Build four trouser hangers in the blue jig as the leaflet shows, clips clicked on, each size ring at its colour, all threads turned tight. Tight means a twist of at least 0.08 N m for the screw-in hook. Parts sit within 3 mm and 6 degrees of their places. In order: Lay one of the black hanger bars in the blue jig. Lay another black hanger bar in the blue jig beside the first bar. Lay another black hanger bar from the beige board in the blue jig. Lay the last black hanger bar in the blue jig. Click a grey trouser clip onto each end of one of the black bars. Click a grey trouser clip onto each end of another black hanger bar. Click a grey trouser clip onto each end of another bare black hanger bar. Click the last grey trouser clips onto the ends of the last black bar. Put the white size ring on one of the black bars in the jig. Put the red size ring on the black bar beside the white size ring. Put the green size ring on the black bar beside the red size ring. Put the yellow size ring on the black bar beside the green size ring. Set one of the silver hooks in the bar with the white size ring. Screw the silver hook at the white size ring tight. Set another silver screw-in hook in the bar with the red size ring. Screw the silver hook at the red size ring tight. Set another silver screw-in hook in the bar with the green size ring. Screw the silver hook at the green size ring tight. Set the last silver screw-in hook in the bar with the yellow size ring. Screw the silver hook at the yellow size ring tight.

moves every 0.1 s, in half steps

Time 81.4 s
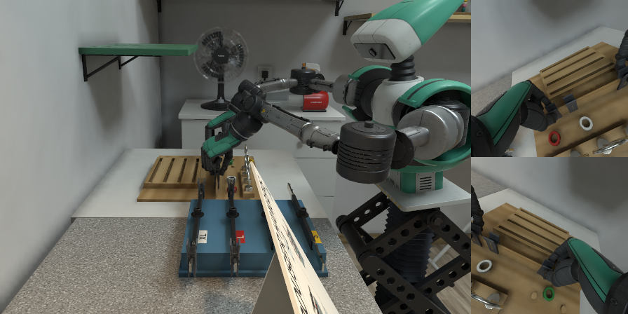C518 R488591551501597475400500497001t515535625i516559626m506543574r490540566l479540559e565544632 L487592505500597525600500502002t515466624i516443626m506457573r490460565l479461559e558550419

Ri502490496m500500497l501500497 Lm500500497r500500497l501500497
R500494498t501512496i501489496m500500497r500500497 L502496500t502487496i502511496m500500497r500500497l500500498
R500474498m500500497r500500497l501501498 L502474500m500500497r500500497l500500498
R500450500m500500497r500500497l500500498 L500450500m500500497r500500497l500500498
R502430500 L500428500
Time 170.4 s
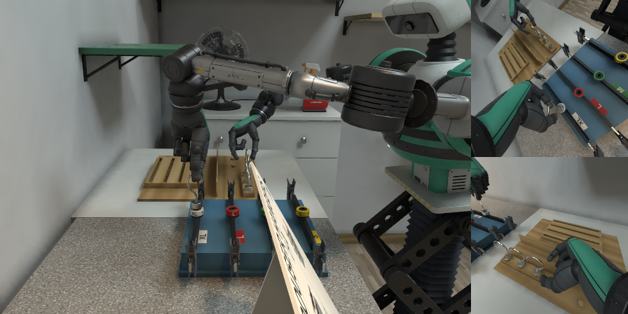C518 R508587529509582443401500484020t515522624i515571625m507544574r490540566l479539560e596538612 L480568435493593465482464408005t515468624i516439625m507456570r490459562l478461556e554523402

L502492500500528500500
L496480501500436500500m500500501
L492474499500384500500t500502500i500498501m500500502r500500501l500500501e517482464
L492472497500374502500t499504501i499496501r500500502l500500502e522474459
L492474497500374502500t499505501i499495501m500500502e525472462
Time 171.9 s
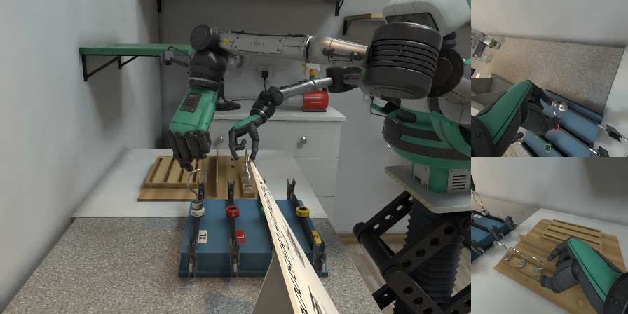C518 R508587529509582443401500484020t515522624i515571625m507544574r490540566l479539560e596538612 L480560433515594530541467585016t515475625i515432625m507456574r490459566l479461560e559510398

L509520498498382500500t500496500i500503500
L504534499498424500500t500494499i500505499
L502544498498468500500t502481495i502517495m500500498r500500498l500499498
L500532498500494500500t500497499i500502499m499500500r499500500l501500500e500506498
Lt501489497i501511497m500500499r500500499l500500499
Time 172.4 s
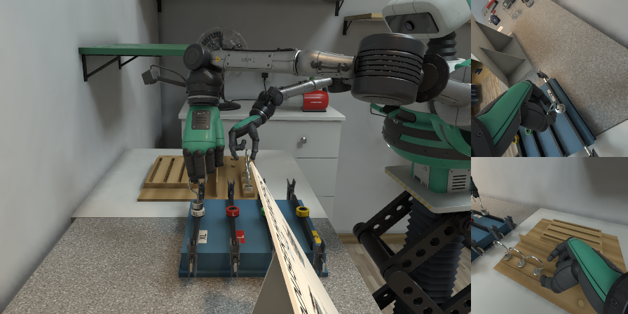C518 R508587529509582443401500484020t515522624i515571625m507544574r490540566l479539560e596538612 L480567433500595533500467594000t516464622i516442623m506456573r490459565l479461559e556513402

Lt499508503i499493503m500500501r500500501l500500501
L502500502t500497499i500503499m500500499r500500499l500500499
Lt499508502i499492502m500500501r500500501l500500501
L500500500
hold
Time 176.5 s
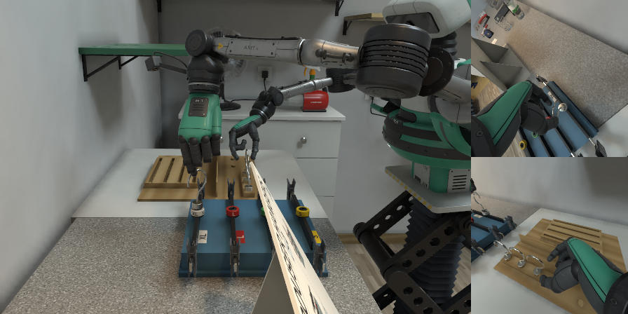C518 R508587529509582443401500484020t515522624i515571625m507544574r490540566l479539560e596538612 L480562433502594533506467594013t515473624i515433625m507456574r490459566l478461560e557510401

L502542498500476500500t501482495i502516495m500500498r500500498l501500498
L496534499500544500500t500499500i500503500m499500500r500501500l501500500e505508485
L494518501500596500500t501490497i501509498m500500499r500500499l500500499e513500472
L493504503500622500500t502481492i503517493m500500497r500500497l500500498e517504464
L495498505502626500500t502479492
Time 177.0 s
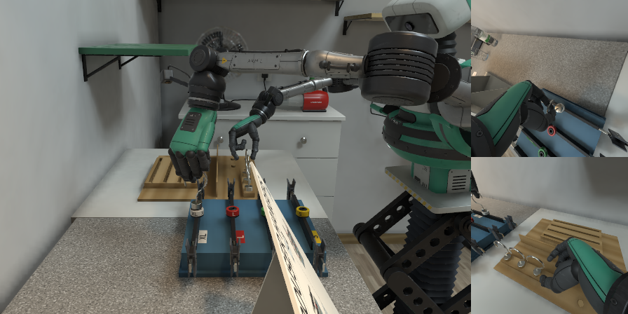C518 R508587529509582443401500484020t515522624i515571625m507544574r490540566l479539560e596538612 L480568433522594525558467574000t517458620i517448621m506456571r490460563l479461558e558513397

L495500505502626498500t500489497i501509497m500500497r500500497l501499497e514514470
L497500506502626500500t500495499i500504499m500500497r500500497
L497500508500626500500t499498500i500501500m500500497l501499498
L501498508502628500500t499500501i500500501m500500497r500500497l500500498e498522491
L502498509502628500500t499502501i499498501m500500497l500500498e494518501
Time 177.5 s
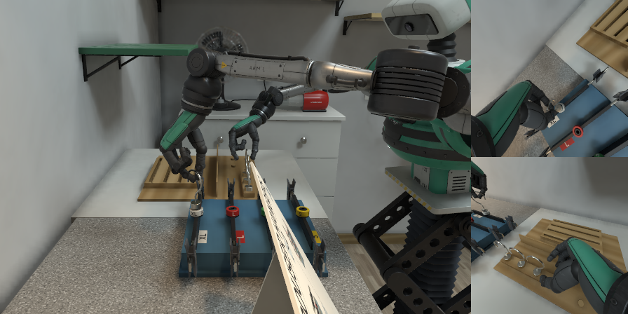C518 R508587529509582443401500484020t515522624i515571625m507544574r490540566l479539560e596538612 L479569434534594491591465480000t516459622i517446623m507456567r490460559l479460554e560517393

L503498507502626500500t499502501i499498501m500500497r499499498e488520510
L505500507500626500500m500500499r499498500l500499499
L507502505500628500500t500502501i500498501m500500501r500499501l500500501
L507500505500628500500m500500503r500500502l500500502e482514533
L508500503500628498500t500502501i500498501m500500503r500500503e477508545
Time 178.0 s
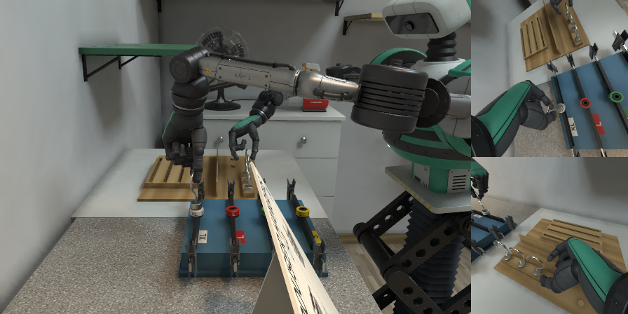C518 R508587529509582443401500484020t515522624i515571625m507544574r490540566l479539560e596538612 L480569435508593465522464409000t516462624i516443625m507456567r490459560l478460555e556522397

L510498502500628498500t499506500i499495500m500500503r500500503l501501502e479504547
L510500500500618498500i499496500m500500503l501501502
L504498499500576498500t499504500r500501502
L502498498500532500500m500500502l500500501
L500498498i500499500l500500501
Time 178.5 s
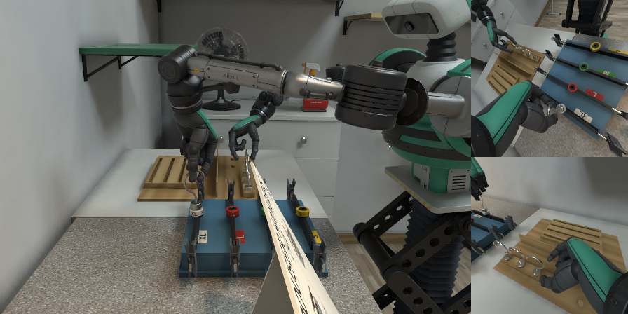C518 R508587529509582443401500484020t515522624i515571625m507544574r490540566l479539560e596538612 L480569435485594468460465416006t516468624i516439625m507456571r490460563l479461557e552523406

L500500498500500500500r500500501
hold
hold
L498490502500450500500
L494480501498400502500m500500501
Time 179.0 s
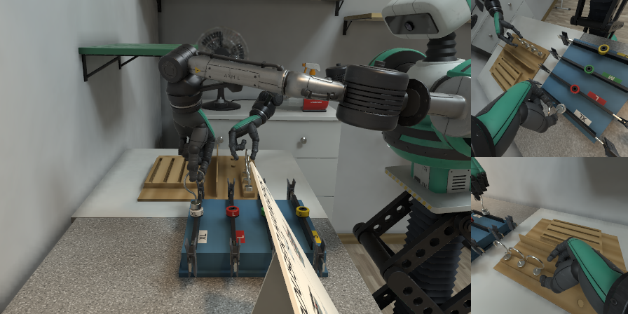C518 R508587529509582443401500484020t515522624i515571625m507544574r490540566l479539560e596538612 L480568435493594465479465409006t515468624i516438625m507456572r490460564l479461558e553523405

L492472499500376502500t500502500i500498501r500500501l500500501e520480457
L492470499500374502500t500504500i499495501m499500502r500500502e526474458
L494472497500374502500t500506500i499494500l500500502e525470462
L494476497500374502500m500500502e524470468
L495482495500372502500
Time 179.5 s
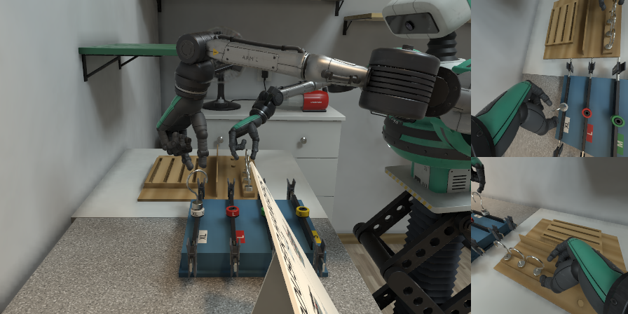C518 R508587529509582443401500484020t515522624i515571625m507544574r490540566l479539560e596538612 L480562434524593473566464434014t515474624i515433625m506456574r490460566l478461559e558517396

L495488493502372502500
L498494491502372502500e512478490
L499498492500374500500e508472503
L501498492500374500500e502472513
L503498494500374502500e496476520
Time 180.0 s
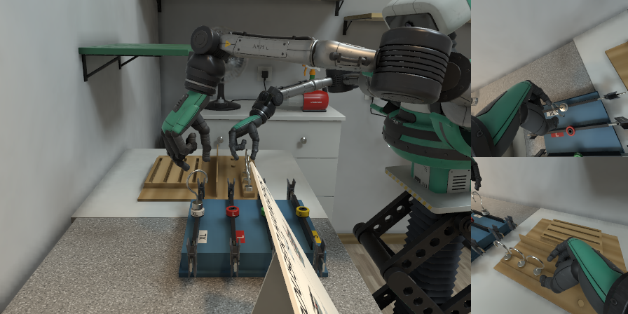C518 R508587529509582443401500484020t515522624i515571625m507544574r490540566l479539560e596538612 L479560433531594513585466540015t515474624i515432625m507456575r490460566l478461560e561511394

L505500495498372502500
L507502495500372500500
L507506497500372500500e483494538
L507518497500382500500t500498500i500501500
L504532499498424500500t500496500i500503500
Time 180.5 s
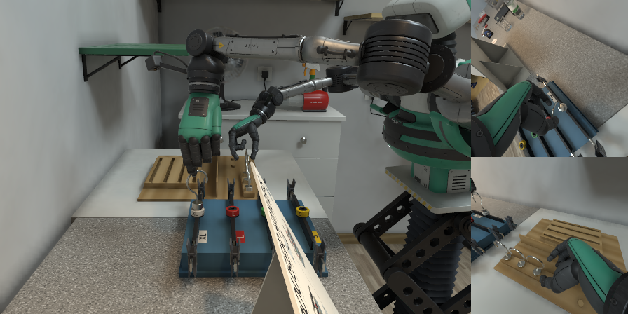C518 R508587529509582443401500484020t515522624i515571625m507544574r490540566l479539560e596538612 L480562433502594533506467594014t515474624i515432625m507456575r490460566l478461560e558509401

L502544498498476500500
L498536500500544500500i500503500
L494518501502596498500t500492498i501508498m500500499r500500499l501500499e514504470
L493504503502622498500t500500501i500500501r500500501l501500500e514502468
L495500505500626500500t501494499i501505499r499500500
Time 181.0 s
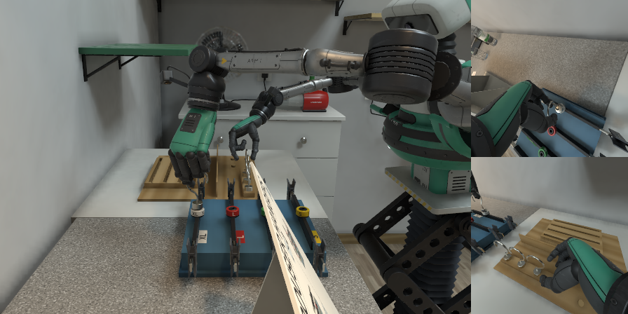C518 R508587529509582443401500484020t515522624i515571625m507544574r490540566l479539560e596538612 L480569433522594526558466574007t516468624i515437625m507456574r490460566l479461559e559512398

L495498507500626500500t502484495i503515495m500500497r500500497l500500498
L497500508500626500500t501481493i503519493r500500497e511514476
L499498508502626500500t500491497i501509497m500500497r500500497l501500497e505514483
L501498508502628500500t499499500i499500500m500500497r500500497l501499497e501522492
L503500507502628500500t499502501i499498501m500500497e494526497
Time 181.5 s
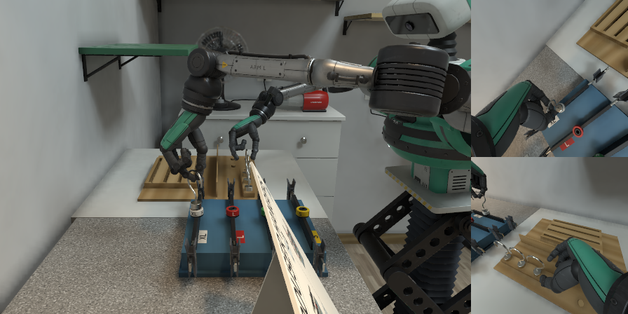C518 R508587529509582443401500484020t515522624i515571625m507544574r490540566l479539560e596538612 L479569434534594491592465481000t516459622i517446622m507456569r490460562l479460556e560516393

L503500507500626500500t499503501i499497501m500500497r500500497l500500498
L505498507500626500500t499506502i499495502m500500497r500499497l500500498
L507500507500628498500t499503501i499497501r500499498
L507500505500628498500t499505501i499496501m499500500r500499500l500499500
L510500502500628498500i500497501m500500502r500500502l500500502e478510541
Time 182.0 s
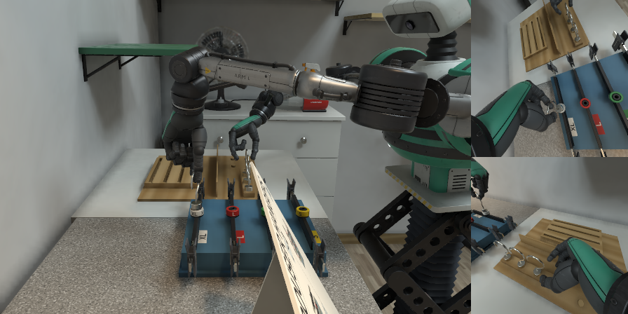C518 R508587529509582443401500484020t515522624i515571625m507544574r490540566l479539560e596538612 L480569435509593465522464409001t515465623i516441624m506456567r490459559l479460554e556523398

L510498500500628498500t500504501i500497501m500500503r500500503e479504545
L508496499500610500500l500501502e483498539
L502490500500528500500m500500502r500500502
L494482499500436500500i499499500l501500501
L492474499500384500500t499502500i499498500m500500502r500500502l501500502
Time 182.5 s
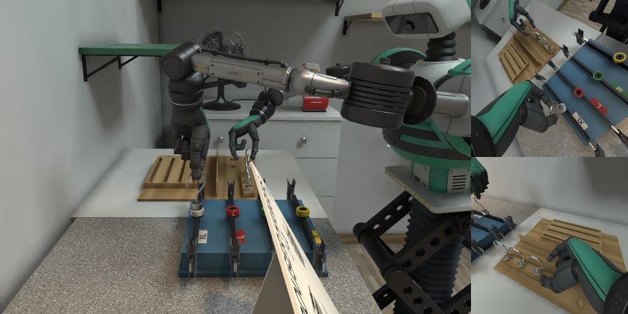C518 R508587529509582443401500484020t515522624i515571625m507544574r490540566l479539560e596538612 L480567435500593464500464407006t516468624i516438625m507456570r490459563l479460556e554522403

L492470497500374502500t499504500i499495500m500501503l500500502e524474460
L492472497500374502500t500506500i500494500m500501503r500500502e525470462
L494476497500374502500t500505500m499500502r500500502l500500502e524470468
L495486495500372502500m499500502e523476474
L495484495500372502500r500501501e517470485
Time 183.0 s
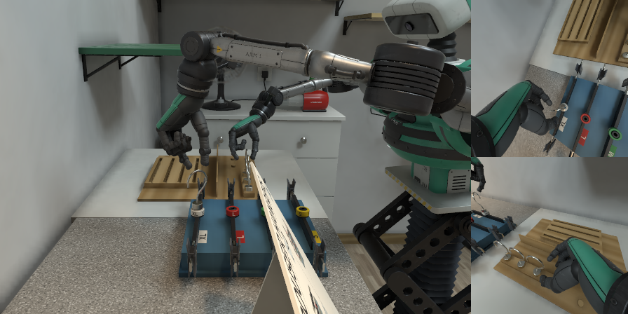C518 R508587529509582443401500484020t515522624i515571625m507544574r490540566l479539560e596538612 L479561434531594483584465459015t515475624i516432625m506457574r490459565l479461559e559516394

L498494491500372502500m500500501e511474494
L499496494500374502500e508472503
L501502492500374502500
L503498494500374502500
L505500493500372500500e493482525
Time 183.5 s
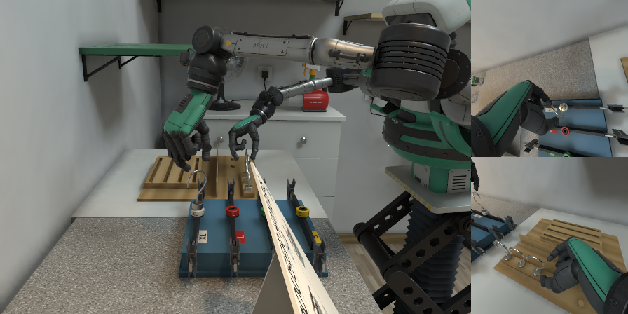C518 R508587529509582443401500484020t515522624i515571625m507544574r490540566l479539560e596538612 L480560433527594520574467558015t515475624i516432625m506457575r490460566l479460559e561510395

L505502495500372500500e490482535
L507508495500372500500
L509518498498382500500t500497500i500501500
L506534499498424500500t500495500i500503500
L500542500500468500500t500496500
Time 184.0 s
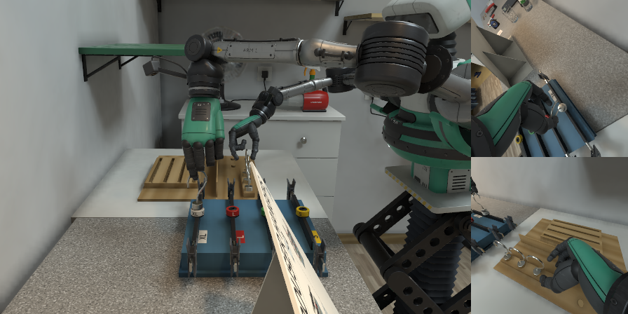C518 R508587529509582443401500484020t515522624i515571625m507544574r490540566l479539560e596538612 L480565433500595533501467595011t515472624i516434625m506457574r490460566l479460559e557509402

L500532500500494500500t499500500i500501500
Lt501491498i501508498m500500499r500500499l500500499
Lt500499500i499501500m500499500r499500500l500501500
Lt500493499i500506499m500500499
Lt501484495i502515495m500500497r500499498l500500498
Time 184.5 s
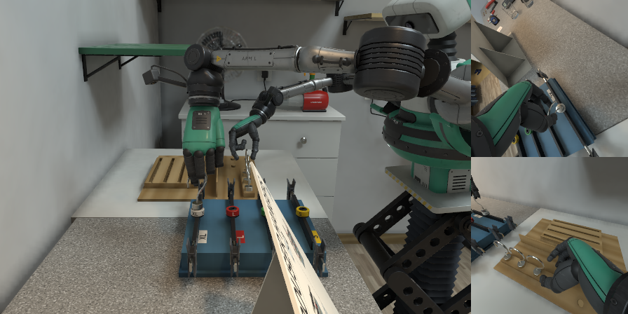C518 R508587529509582443401500484020t515522624i515571625m507544574r490540566l479539560e596538612 L480568433500595533500467595003t515466623i516439624m506456574r490460565l478461559e557511402

Lt499500500i500500501m500500501r500500501l501500500
L498502500500528500500t500508502i499493502m500500501
L494506499502574498500m500500502e510498479
L494506501502610498500t500506501
L493502503502624500500
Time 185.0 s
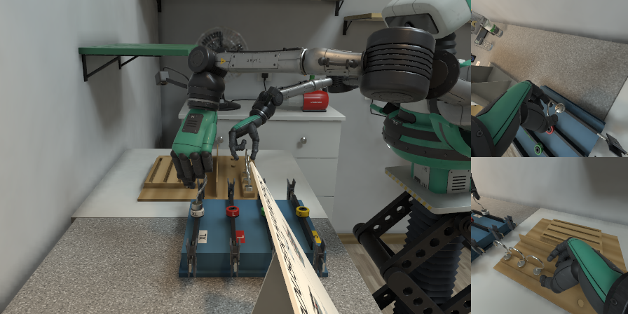C518 R508587529509582443401500484020t515522624i515571625m507544574r490540566l479539560e596538612 L480569433519594528549466580008t515470624i515436625m506456574r490460566l479461559e558511399

L495498505502628500500e514512466
L495498507500628500500
L498500510500626500500e506518481
L499500508502626500500e503518486
L501498508502626500500e499522494
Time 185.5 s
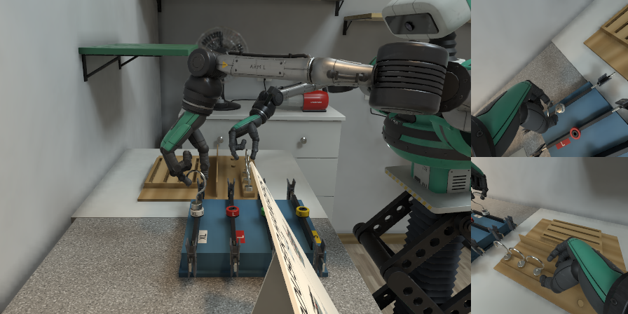C518 R508587529509582443401500484020t515522624i515571625m507544574r490540566l479539560e596538612 L479569434535594495593465491009t516470624i515436625m506456574r490460566l479461559e560515393

L503498507502628500500e493522503
L505502507502628500500
L507500505502628500500
L508500503500626500500t499500500i499501500
L508498503500626500500e479514539
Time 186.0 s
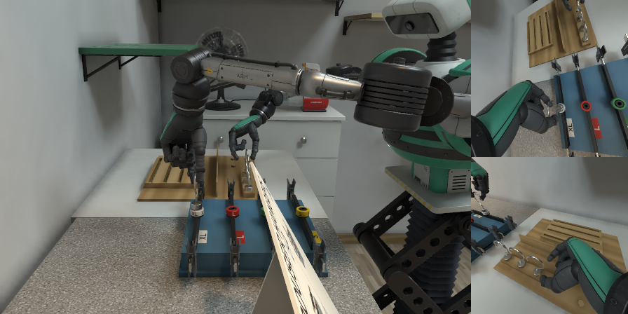C518 R508587529509582443401500484020t515522624i515571625m507544574r490540566l479539560e596538612 L480569434512594467533465412009t515470624i515436625m506456574r490460566l479461559e557522396

L508500501500628500500e477506545
L510500500500628498500t499500500e481502547
L506494499500574498500e486502532
L498486502500478500500
L492478499498404502500t499504500i500495500
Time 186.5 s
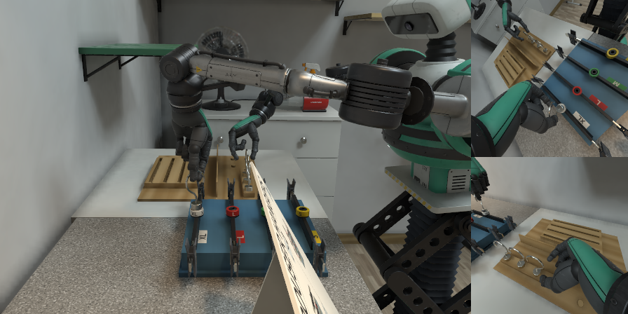C518 R508587529509582443401500484020t515522624i515571625m507544574r490540566l479539560e596538612 L480567435497594465489465407009t515471624i515437625m506457574r490460566l479461559e553523404

L492472497500376502500e522478457
L492470497500374502500t500503500e521470463
L494474497500374500500t501501500e522472468
L494480497500374500500e519474473
L495486495500372502500e518470481
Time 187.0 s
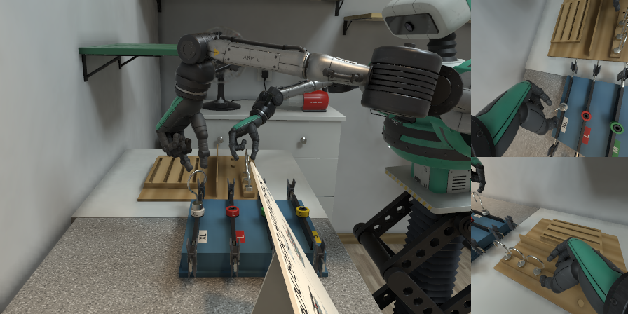C518 R508587529509582443401500484020t515522624i515571625m507544574r490540566l479539560e596538612 L479561434530593480579464450015t515474624i515432625m506456574r490460566l479461559e559517395

L497490493500372502500e516466489
L499496492500374502500
L499498492500374500500
L501498492500372500500e499476516
L503500494500372500500e493478525
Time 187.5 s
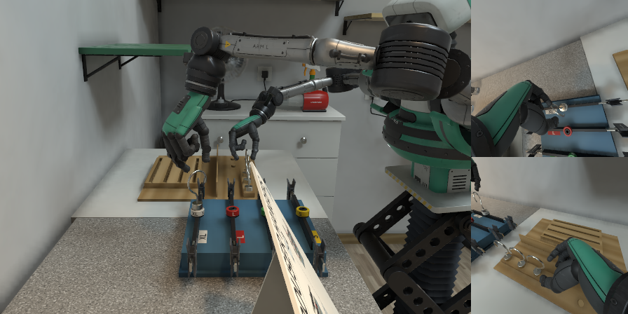C518 R508587529509582443401500484020t515522624i515571625m507544574r490540566l479539560e596538612 L479560433530594517580466549015t515474624i515432625m506456574r490460566l479461559e561510395

L505498495498374502500
L507504495498374500500
L509512496498372500500e483494539
L507528497500400500500t500498500i500502500e484502530
L504540501500448500500t501489498i501510498m500500499r500499499l500500499
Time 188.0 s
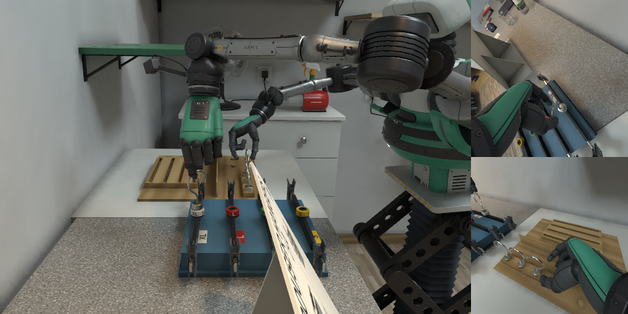C518 R508587529509582443401500484020t515522624i515571625m507544574r490540566l479539560e596538612 L480564433501594533503467594014t515473624i515433625m506457574r490460566l479461559e558508402

L500542500500512498500t500498500i500502500m499500500r500499500l500499500
L496526499500572498500t500494499i500506499m500500499
L492508501500610500500t501483494i502517494m500500498r500500498l500500498
L493500505502624500500t500496499i500504499m501500500r500501500l500501500e517506464
L495500507502628500500t500493498i501506498m500500498r500500497l500500498
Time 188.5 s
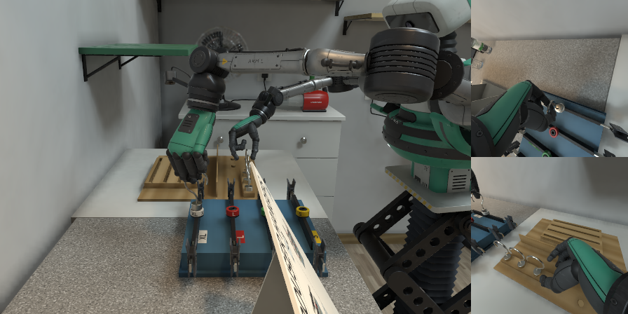C518 R508587529509582443401500484020t515522624i515571625m507544574r490540566l479539560e596538612 L480569433522594526557466574000t517460621i517447622m506457573r490460565l479461558e559511397

L497500506502628500500m500500497r500500497l501500497
L497500506502626500500t499499500i500500501e508520477
L499498508502626500500t499503501i499496501m500500497r500500497l501499498
L501498508502626500500t499504502i499495502m500500497r500500497l500499498e499520494
L502498509502626500500i499497501m500500497r500499498e493522503
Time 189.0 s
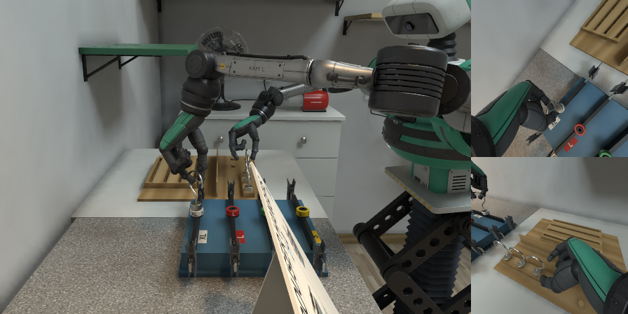C518 R508587529509582443401500484020t515522624i515571625m507544574r490540566l479539560e596538612 L479569434533593488589464471000t516463623i516442624m506456568r490460560l479460554e560516393

L503500507502600500500m500500499e490518508
L502500502502554500500t499503500i499497500m500500501r500499501l500500501
Lt499500500i500499500m500500502r500500502l500500502
Lt499500500i500499501m500500502
Lt499503501i500497501m500500502r500500502l501501502
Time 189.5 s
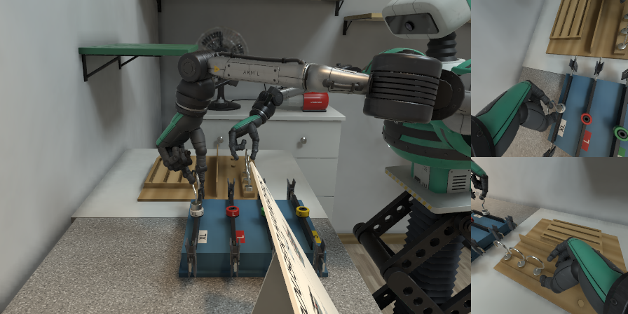C518 R508587529509582443401500484020t515522624i515571625m507544574r490540566l479539560e596538612 L479569434527594478574465442002t516465624i516440625m507456569r490459562l478460556e559519394

L502500502500508502500m500500502
L503500505500524502500t499503500
L505500505500536500500m500500501r500500501l500500501
L504500503500542500500m500500501
L504498503500540500500
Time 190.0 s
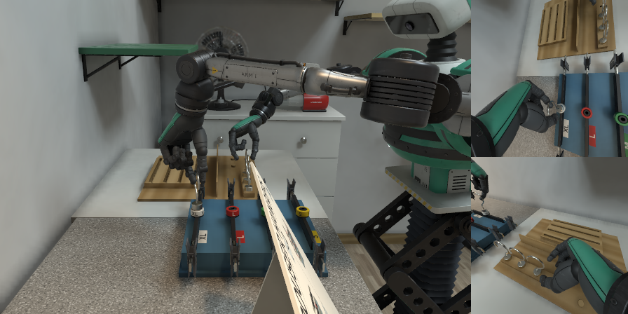C518 R508587529509582443401500484020t515522624i515571625m507544574r490540566l479539560e596538612 L480569434520594472557465426006t517468624i516439625m507456571r490459564l479461557e558520394

L502498502500532500500
L504500503500526498500r500500501
L504500503500524500500i500499500
L502498502500526500500
L502498502498526500500
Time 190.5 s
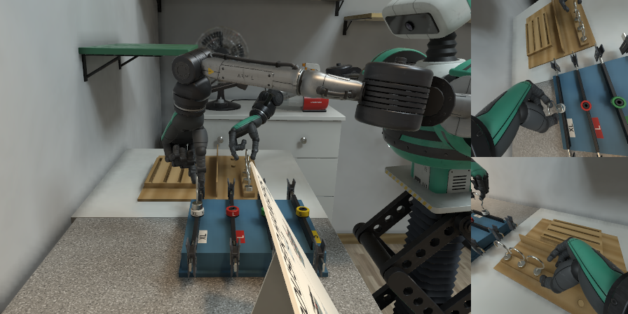C518 R508587529509582443401500484020t515522624i515571625m507544574r490540566l479539560e596538612 L480569434513594468538465414006t519469624i515438625m507456572r490459564l479461558e557522396

L502500502500522498500
L502500502500516498500
L502500502500510500500
L502500502500508500500
L504500501500508500500
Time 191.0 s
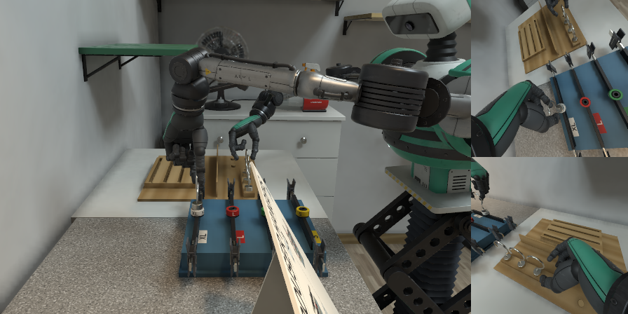C518 R508587529509582443401500484020t515522624i515571625m507544574r490540566l479539560e596538612 L480569435510594466528465411007t521469624i515438625m507456572r490459564l479461558e556522397

L500498500500498500500t495499500i500501500r500500499
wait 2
L502500502
hold
R500504498 L502500500500496500500i500499500
R502518488 L500500500500482498500t495500499r500500501
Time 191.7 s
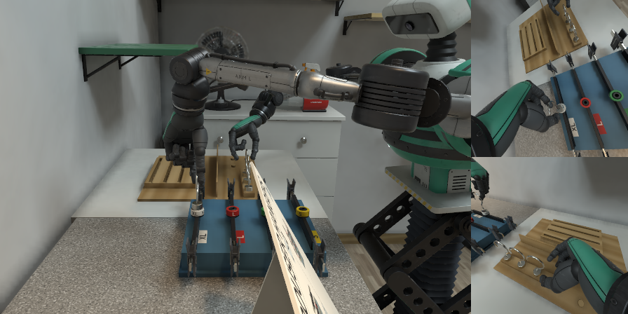C518 R508588528509582443401500484020t515522624i515571625m507544574r490540566l479539560e596538612 L480569435511594467531465412007t520469624i515438625m507456572r490459564l479461558e556522397

R504530478 L500500500498468498500t495502500i500497500m500500502r500500502l500500501
R504532476 L498500500498462498500t496503500i500496500l500500502
R504530478t500504500i500496500 L498498500500460500500t497503500
R504528480t500510500i500490500 L498498500500458500500t498502500i500497501
R503524482t500504499i500496499 L498498498500458500500e510486490
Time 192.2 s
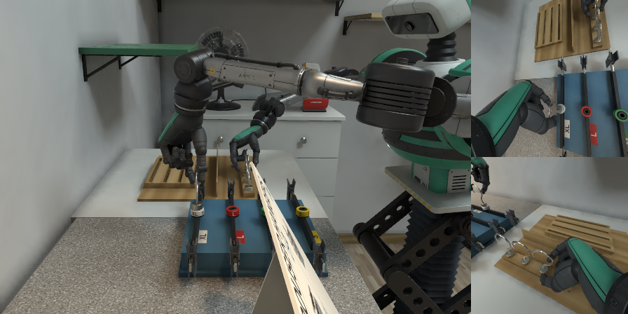C518 R509595523509582443401500484014t515526625i515567626m507544574r490540566l479539560e592541610 L480569435522593472557464426012t515472624i515434625m507456574r490459566l478461559e558522395

R502514490t499500500i500499500 L498498498500460500500i499500500
Rt500503500i500497500 L498494498500460502500
Rt500503500i500497500 L498490498500460502500
Rt500505500i500496500 L498482498500458500500
Rt500503499i500496499 L498476498500458500500
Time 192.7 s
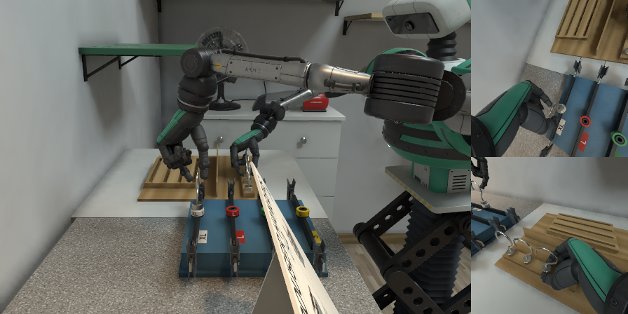C518 R509597522509582443401500484009t515530625i515563626m507544574r490540566l479539560e591542610 L480567434530594481580465452012t515473624i515434625m507456574r490459566l478461559e559519393

Rt501508497i501491497m500500498r500500498l500501498 L500470498500464500500
Rt501514496i502486495m500500497r500500497l501500497 L500462498500480500500
Rm500500497r500500497l501500497 L500462500
Rt501514496m500500497r500500497l501500497 L500476500
Rm500500497r500500497
